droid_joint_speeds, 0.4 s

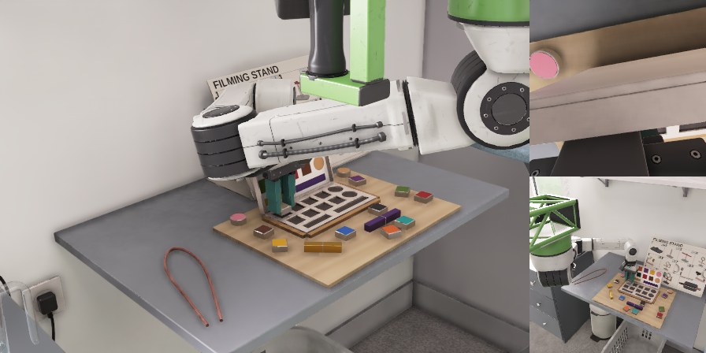R joints -41 78 94 88 -78 -86 -51, 826 -55 42, 0 0 -100, 5 -100 0, 28. Torso joints 375. Base. Camera -84 725 609, 72 -58 -39, -65 -76 -5

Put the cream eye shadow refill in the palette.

[0.00, -0.04, 0.02, -0.02, 0.03, 0.03, 0.04, 0.75, 0.000, 0.000, 0.000, 0.000]
